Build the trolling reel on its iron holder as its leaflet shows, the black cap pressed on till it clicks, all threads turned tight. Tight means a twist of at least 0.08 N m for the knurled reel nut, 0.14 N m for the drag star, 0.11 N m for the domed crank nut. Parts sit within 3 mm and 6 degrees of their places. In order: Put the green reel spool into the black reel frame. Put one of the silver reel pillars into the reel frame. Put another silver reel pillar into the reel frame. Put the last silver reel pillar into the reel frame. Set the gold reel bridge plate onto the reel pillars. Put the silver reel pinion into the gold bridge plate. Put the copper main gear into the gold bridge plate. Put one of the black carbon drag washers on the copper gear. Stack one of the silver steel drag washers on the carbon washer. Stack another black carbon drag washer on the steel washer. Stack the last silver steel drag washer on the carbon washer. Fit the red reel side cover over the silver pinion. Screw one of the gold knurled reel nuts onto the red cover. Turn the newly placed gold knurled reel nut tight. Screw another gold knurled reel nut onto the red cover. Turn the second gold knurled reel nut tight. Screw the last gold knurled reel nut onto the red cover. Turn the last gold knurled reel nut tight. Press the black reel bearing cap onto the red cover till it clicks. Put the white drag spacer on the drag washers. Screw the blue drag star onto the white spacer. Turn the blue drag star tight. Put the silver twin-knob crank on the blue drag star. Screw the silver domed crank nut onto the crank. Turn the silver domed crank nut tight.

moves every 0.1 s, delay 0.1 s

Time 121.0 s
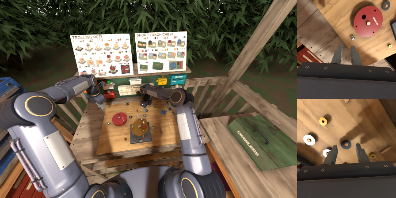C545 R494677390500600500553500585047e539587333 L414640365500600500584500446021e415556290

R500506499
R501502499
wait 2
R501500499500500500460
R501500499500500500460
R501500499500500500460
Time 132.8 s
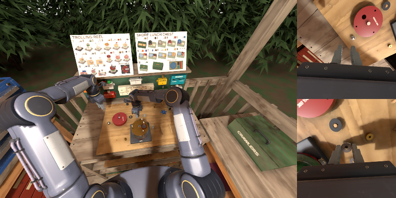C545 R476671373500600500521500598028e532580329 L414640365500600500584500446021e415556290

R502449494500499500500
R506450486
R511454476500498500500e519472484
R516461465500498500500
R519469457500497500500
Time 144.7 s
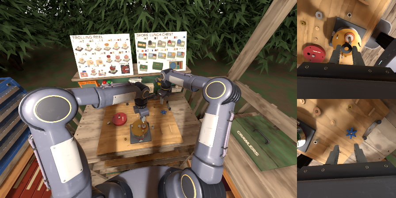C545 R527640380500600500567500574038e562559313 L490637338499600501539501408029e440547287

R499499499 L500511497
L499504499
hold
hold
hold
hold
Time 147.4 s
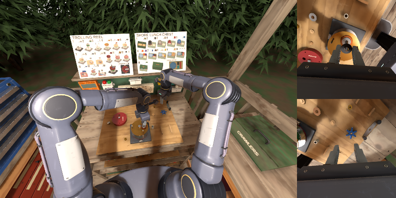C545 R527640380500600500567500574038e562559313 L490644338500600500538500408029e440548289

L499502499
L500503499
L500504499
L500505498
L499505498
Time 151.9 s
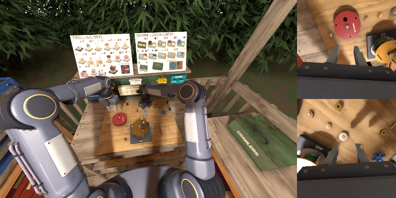C545 R492664375500600500567500574044e542571325 L432638360501600499600499493038e424550287

R495509498 L467504511500482501500
L478502507501488501500
L489500503501493500500
L498500500
hold
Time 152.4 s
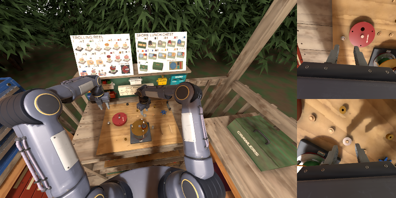C545 R490667375500600501567500574044e541572326 L421640363501600500599499514038e422553290

hold
hold
hold
R502499500 L501499499
L502499499
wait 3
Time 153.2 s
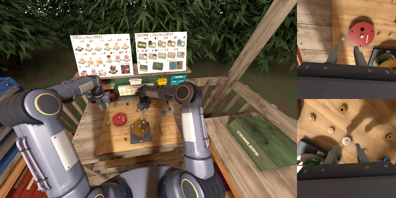C545 R491667375500600501567500574044e541572326 L422640363500600500599500513038e422553290

R501508499
R501517499
R501522499
R500521499
R500516500500500500500
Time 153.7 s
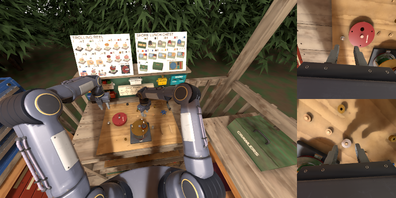C545 R491674375500600500567500574044e540576328 L422640363500600500599500513038e422553290

R501511499
R501505499
hold
hold
hold
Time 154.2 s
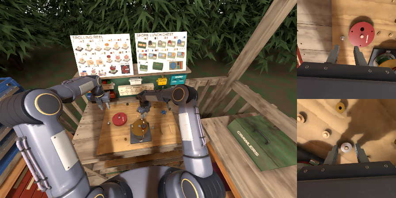C545 R491678375500600500567500574044e539578329 L422640363500600500599500513038e422553290

R500499499500500500460
R500499499500500500460
R500499499500500500460
hold
R501499499500500500471
hold
R500491499
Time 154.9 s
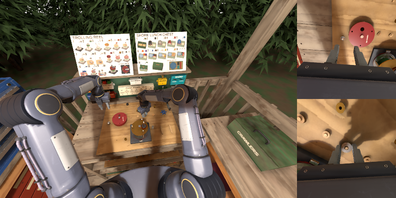C545 R491678375500600500567500574028e539578329 L422640363500600500599500513038e422553290

R500476499
R500461496500499500500
R501452490500496500500
R501451480500492500500
R501455471499487500500
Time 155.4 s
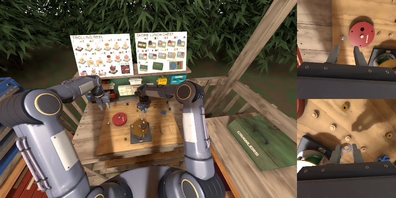C545 R491659371500600500563500578028e543567322 L422640363500600500599500513038e422553290

R501461463499483500500
R500464459500481500500
R501466457500481499500e517479476
R501466456499480499500
R501473457499480500500
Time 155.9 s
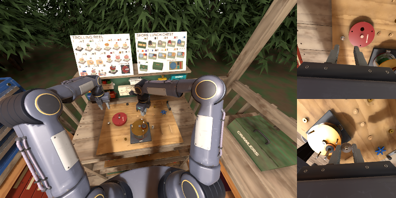C545 R491639351500600500534500594028e551553309 L422640363501600500599500513038e422553290

R501485458500481500500
R501500468500486500500
R500511482499492500500
R500513494
hold
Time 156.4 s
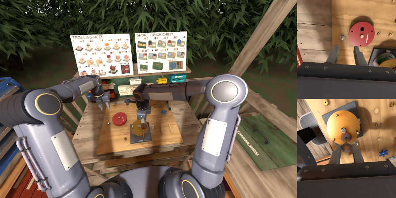C545 R491639338500600499513500599028e554550304 L422640364500600500599500513038e422553290

hold
hold
R500500499
R500502499
R500503499501500500500
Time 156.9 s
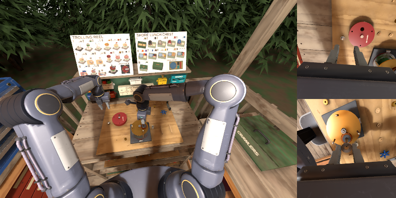C545 R491640338500600500514500599028e554550304 L422639364500600500599500513038e422553290

R500504499
R500505499
R501506499
R501505499
R500504499
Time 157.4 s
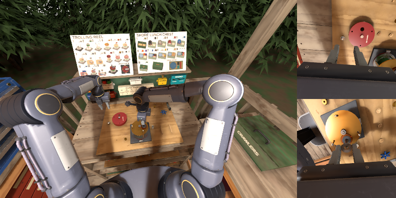C545 R491643337500600500514500599028e554550305 L422640364500600500599500513038e422553290

R500503499
R501501499
R502500499
R500500499
hold
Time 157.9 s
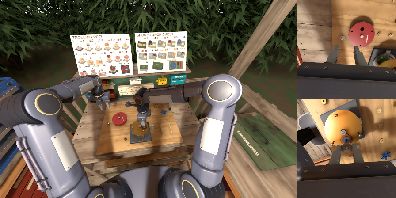C545 R491644338500600500514500599028e553551305 L422639364500600500599500513038e422553290

R501500499
R502501499
R501502499
R500503499
R500503499
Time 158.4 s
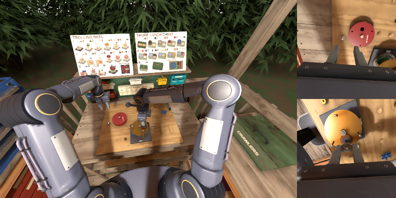C545 R491645338500600500514500599028e553551306 L422640364500600500599500513038e422553290

R500504499
R500505499
R501505499
R501505499
R500505499
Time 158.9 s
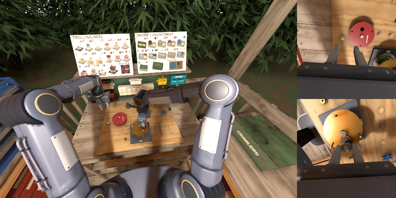C545 R491648337500600500514500599028e553552307 L422640364500600500599500513038e422553290

R500505499
R500504499
R501504499
R501505499
R501505499
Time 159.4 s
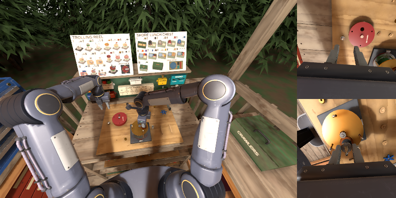C545 R491651338500600500514500599028e552553308 L422640364500600500599500513038e422553290

R500505499
R500505499
R501505499
R501505499
R501504499
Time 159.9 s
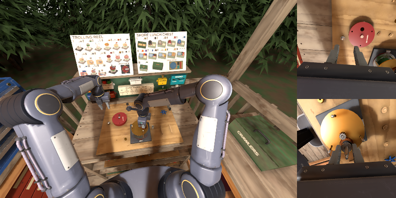C545 R491654337500600500514500599028e551554309 L422640364500600500599500513038e422553290

R500504499
R500504499
hold
hold
R500499499
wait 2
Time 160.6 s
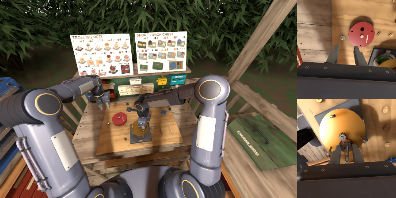C545 R491655337500600500514500599028e551554310 L422640364500600500599500513038e422553290

hold
R501500499500500500510 L501499499500500500492
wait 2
L500499499
R500496499 L502501499
R500482499 L510509500
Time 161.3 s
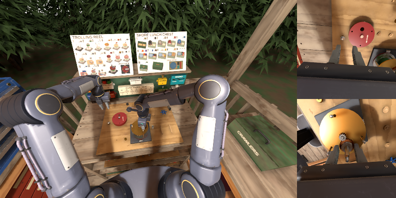C545 R491655337500600500514500599038e551554310 L422640364501600500599499513030e422553290

R501468499 L520519501500500501500
R502456501500501500500 L528527502
R505452505500503500500 L530531503
R512458517500509500500 L528532503
R521471529500516500500 L523529502
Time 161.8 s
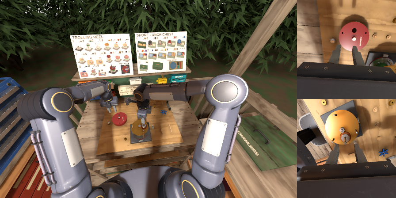C545 R493634341500600500519500598038e555549302 L435654365500600500599501513030e428557297

R527488540500521500500 L516524501
R529500543500523500500 L508516500
R530506544500523500500 L503507500
R530507544500524500500
R530507543500524500500 L500499499
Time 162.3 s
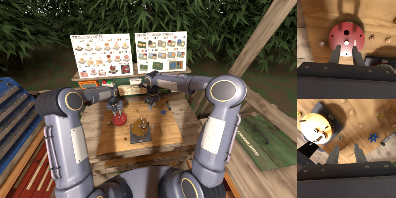C545 R508633363500600500557500582038e558552306 L439661366500600500599500513030e430559301

R530506542501523499500
R529506543501523499500
R530507544501524500500
R530507545500524500500
R530506543500523500500
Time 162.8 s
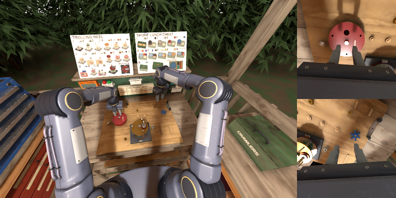C545 R524637387500600499586500551038e556562317 L439661366500600500599500513030e430559300

R527506540501521500500
R525505536501520500500
R519504527501515500500
R511502517501509500500
R506500508
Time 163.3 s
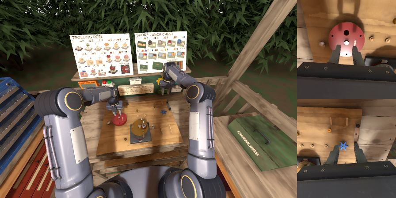C545 R535639403500600500597500522038e553574327 L439661365500600500599500513030e430559300

hold
R500499499500500499500
hold
hold
hold
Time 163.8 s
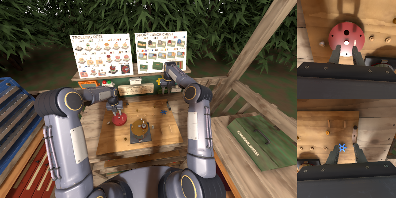C545 R535639404501600500598500521038e552576327 L439661366500600500599500513030e430559300

hold
R499499498
L499499499
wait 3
L501508499
L501517499
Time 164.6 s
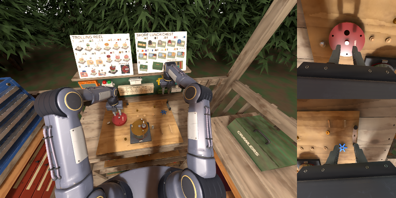C545 R535639404501600500598500521038e552575327 L439661366500600500599500513030e430560301

L500523499
L500521499
L500516498
L500510499
L499505499
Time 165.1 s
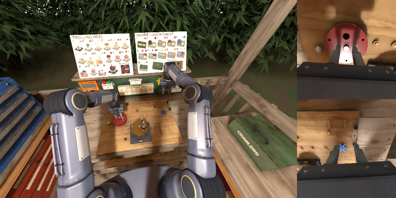C545 R535639404501600500598500521038e552575327 L439672365500600500599500513030e430564305

hold
hold
hold
L500499499501500500470
hold
hold
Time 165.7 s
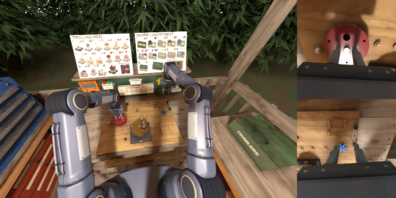C545 R535639404501600500598500521038e552575327 L439673366500600500599500513030e430564305

hold
hold
hold
L501491499500501500500
L501477498500502499500
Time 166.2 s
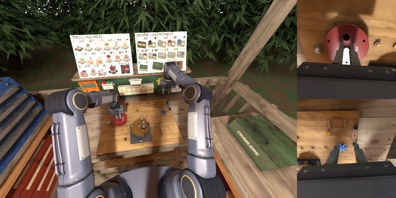C545 R535639404501600500598500521038e552575327 L439672365500600500599500513015e430564304

R500499498 L506463496500506499500
L512456490500513500500
L521455485500522500500
L529460481500530500500
L533466478499535500500
